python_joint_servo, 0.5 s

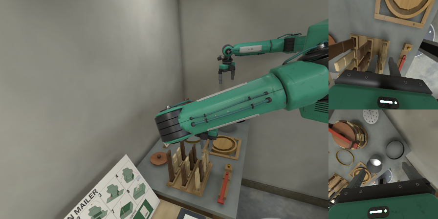R joints 78 49 -81 85 -99 89 -132, 662 -347 342, 0 -1 -100, -22 -97 1, 110. L joints 67 40 -103 107 -117 71 4, 480 167 144, 0 1 -100, -94 -35 0, 33. Torso joints 917. Base. Camera 26 809 770, 69 -58 -44, -68 -72 -11
right.servo_j([1.357, 0.857, -1.411, 1.477, -1.723, 1.557, -2.305])
right.gripper.move(0.110)
left.servo_j([1.170, 0.698, -1.793, 1.868, -2.035, 1.232, 0.073])
left.gripper.move(0.033)
torso.move(0.917)
base.move(0.000, 0.000, 0.000)

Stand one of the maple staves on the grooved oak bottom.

right.servo_j([1.356, 0.856, -1.411, 1.476, -1.724, 1.555, -2.305])
left.servo_j([1.155, 0.689, -1.817, 1.847, -2.057, 1.192, 0.072])
left.gripper.move(0.000)
torso.move(0.918)
